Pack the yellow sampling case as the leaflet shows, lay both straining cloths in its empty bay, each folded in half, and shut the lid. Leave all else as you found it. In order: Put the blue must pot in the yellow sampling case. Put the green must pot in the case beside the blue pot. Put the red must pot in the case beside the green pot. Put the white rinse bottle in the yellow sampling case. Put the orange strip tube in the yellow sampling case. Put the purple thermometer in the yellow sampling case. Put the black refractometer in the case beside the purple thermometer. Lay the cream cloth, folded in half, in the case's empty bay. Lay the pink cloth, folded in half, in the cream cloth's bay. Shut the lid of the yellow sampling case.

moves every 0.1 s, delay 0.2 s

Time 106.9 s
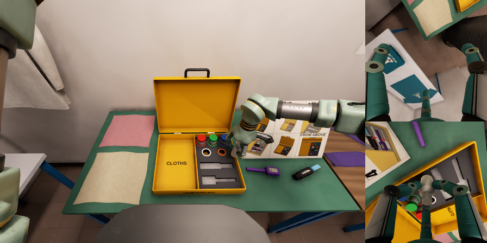C546 R558645345500600500414500448026t500481646i519511646m480511646e614563303 L387531303500600500600500501142t500582647i571459647m429459647e452498303 E500546

R442504520
R449514517
R463523512
R479527506
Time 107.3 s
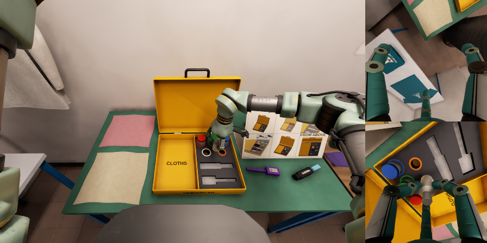C546 R538645352500600500414500448026t500481646i519511646m480511646e597565314 L387531303500600500600500501142t500582647i571459647m429459647e452498303 E500546

R492523502t500509496i488495495m512492494
R499514499i489495496m511492495
hold
Rt500508497
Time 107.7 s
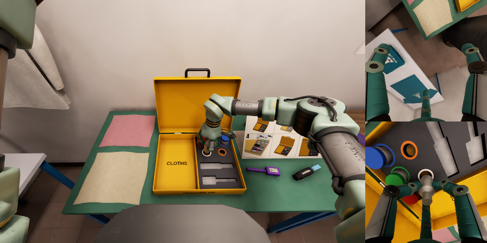C546 R531653354500600500414500448026t500481646i519511646m480511646e587571317 L387531303500600500600500501142t500582647i571459647m429459647e452498303 E500546

hold
hold
hold
hold
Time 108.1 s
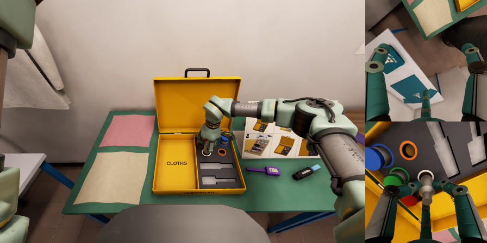C546 R531654354500600500414500448026t500481646i518511646m480511646e587573317 L387531303500600500600500501142t500582647i571459647m429459647e452498303 E500546

R502499499
hold
hold
hold
hold
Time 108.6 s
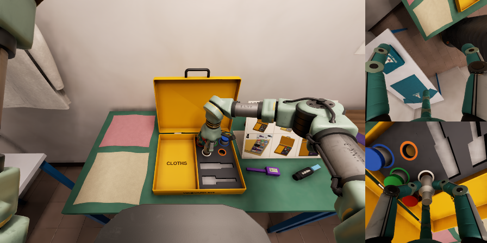C546 R531655354500600500414500448026t500481646i518511646m480511646e587573317 L387531303500600500600500501142t500582647i571459647m429459647e452498303 E500546

R500499499i490494495m512494494
R501501499
R501504499
R501505499
R501506499
R501506499
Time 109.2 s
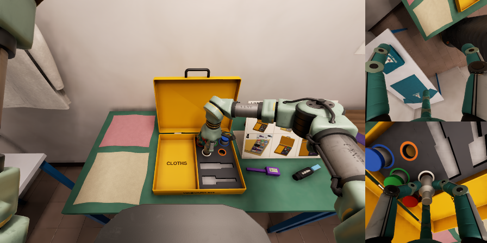C546 R531655355500600500414500448026t500481646i519511646m480511646e587573317 L387531303500600500600500501142t500582647i571459647m429459647e452498303 E500546

R500506499
R500506499
R500505498
R500506498
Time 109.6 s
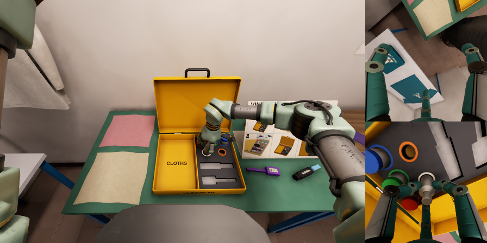C546 R532658355500600500414500448026t500481646i519511646m480511646e586575317 L387531303500600500600500501142t500582647i571459647m429459647e452498303 E500546

R500506498
R500506499
R501506499
R501506499
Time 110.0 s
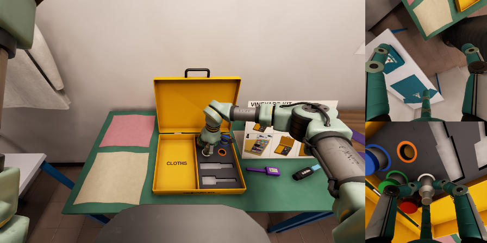C546 R531660355500600500414500448026t500481646i519511646m480511646e586576317 L387531303500600500600500501142t500582647i571459647m429459647e452498303 E500546

R500506499
R500506499
R500506499
hold
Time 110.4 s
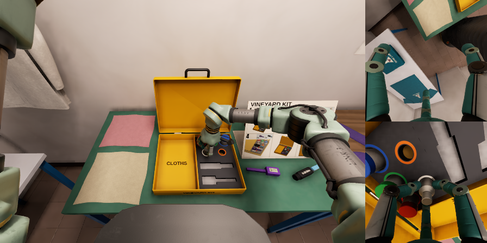C546 R532663355500600500414500448026t500481646i519511646m480511646e585578317 L387531303500600500600500501142t500582647i571459647m429459647e452498303 E500546

hold
hold
R500499498
hold
